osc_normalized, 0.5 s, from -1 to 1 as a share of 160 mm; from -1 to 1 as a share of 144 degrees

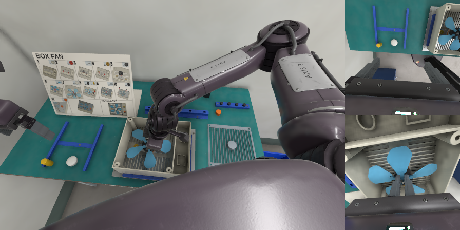R 351 -17 98, 12 23 -97, -88 47 0, 9. L 400 287 298, 0 -1 -100, -42 -91 0, 110. Base. Camera 121 -21 650, 51 -17 -85, -32 -95 0

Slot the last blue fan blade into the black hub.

[0.002, 0.000, -0.072, 0.000, 0.000, 0.000, 1.00, 0.000, 0.000, 0.000, 0.000, 0.000, 0.000, -1.00, 0.000, 0.000, 0.000]
